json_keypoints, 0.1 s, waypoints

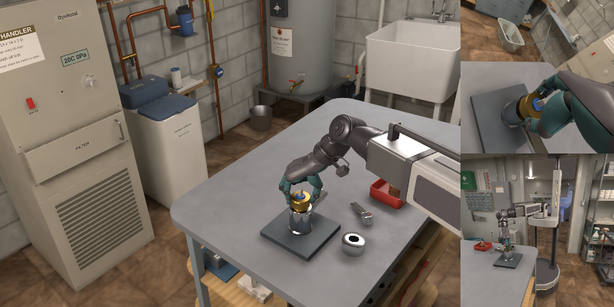R 682 -15 1001, 4 -6 -100, 72 69 -1, 43, tips 15 19 122, 24 78 123, 6 76 123, -8 28 67, -17 30 58. Camera 75 590 1678, 71 -47 -53, -59 -80 -9
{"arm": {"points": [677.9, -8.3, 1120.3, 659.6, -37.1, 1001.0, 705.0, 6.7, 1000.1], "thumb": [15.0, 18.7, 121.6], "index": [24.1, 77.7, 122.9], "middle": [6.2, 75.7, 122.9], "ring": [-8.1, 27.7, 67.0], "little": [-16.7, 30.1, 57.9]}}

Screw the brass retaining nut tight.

{"arm": {"points": [681.4, -6.9, 1120.4, 658.7, -20.5, 1000.8, 706.7, -9.4, 1000.6], "thumb": [16.9, 34.5, 118.5], "index": [22.8, 68.0, 122.1], "middle": [6.0, 65.7, 120.5], "ring": [-8.2, 27.6, 65.7], "little": [-16.3, 30.2, 58.0]}}
